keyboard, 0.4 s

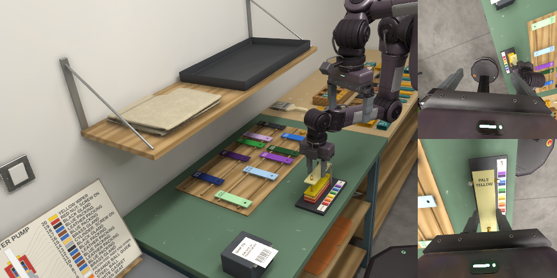R 287 797 1157, 0 100 0, 79 0 -62, 39. L 319 464 944, 0 100 0, -46 0 89, 110. Base. Camera 909, -6 47 88, 99 13 0

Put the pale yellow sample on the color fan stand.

R> f40 x39
